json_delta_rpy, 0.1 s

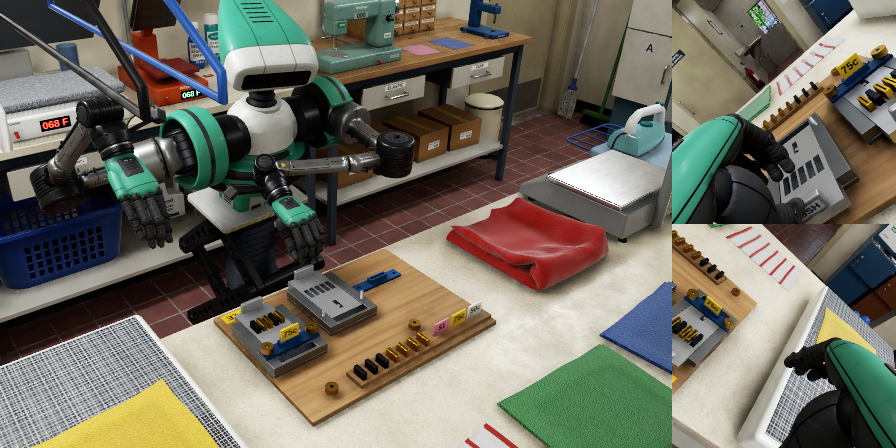R 340 -466 263, 0 0 -100, 100 0 0, 96, tips 15 -12 123, 21 106 124, 4 106 125, -13 107 122, -28 104 102. L 392 -153 90, 38 -3 -93, -92 12 -38, 24, tips 15 -27 124, 21 -67 126, 4 -66 125, -13 -67 121, -28 -69 109. Base. Camera 1347 -924 870, -64 59 -49, 67 74 2

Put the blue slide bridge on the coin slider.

{"left": {"position": {"x": 0.2, "y": 0.1, "z": 4.6}, "rotation": {"roll": 0.6, "pitch": 5.0, "yaw": 0.1}}}
